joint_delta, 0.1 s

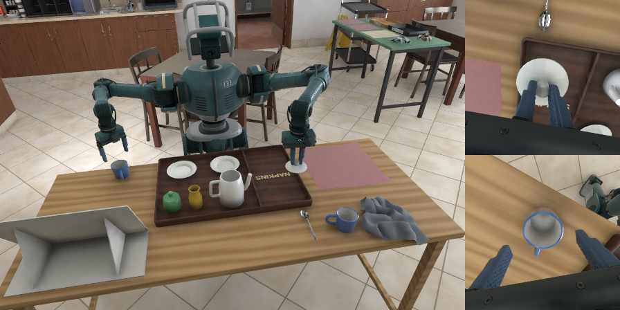R joints 90 118 -85 131 -87 93 -26, 222 -462 121, 1 0 -100, -64 77 -1, 94. L joints 115 40 -113 80 -70 87 32, 533 252 191, 0 1 -100, -8 -100 -1, 19. Torso joints 353. Base. Camera 1436 -107 863, -82 11 -56, 16 99 -4

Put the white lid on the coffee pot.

R500500498500499498499500 L496466513515512494524497 T501 B500500500
